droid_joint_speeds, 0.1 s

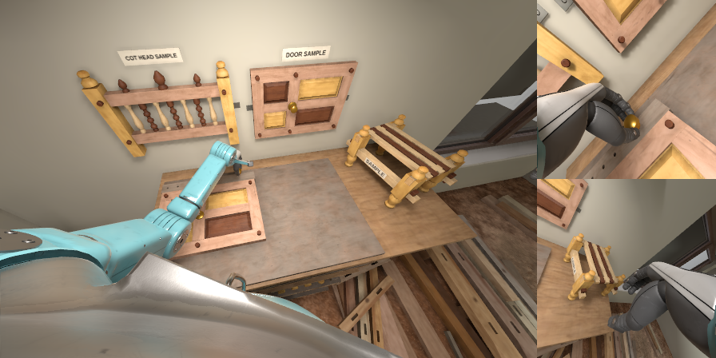R joints 120 87 -113 117 62 -56 45, 470 -426 417, 21 -2 -98, 97 -10 21, 58, tips 15 11 125, 21 84 126, 5 84 126. L joints 26 15 -8 75 0 -64 28, 561 331 116, 1 0 -100, -93 -37 -1, 23, tips 15 -28 124, 24 -66 125, 6 -66 125. Torso joints 510. Base. Head 19 50. Camera 93 25 703, 61 21 -77, 33 -95 0

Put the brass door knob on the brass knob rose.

[0.00, 0.00, 0.00, -0.01, 0.00, 0.01, -0.01, 0.39, 0.000, 0.000, 0.000, 0.000, 0.000, 0.000, 0.000, 0.000, 0.000, -0.82, 0.22, 0.28, 1.04, 0.09, -0.27, 0.10, 0.92, 0.000, 0.000, 0.000, 0.000, 0.000, 0.000, 0.001, 0.011, -0.010, 0.000, 0.000, 0.000, 0.00, 0.00, 0.00]
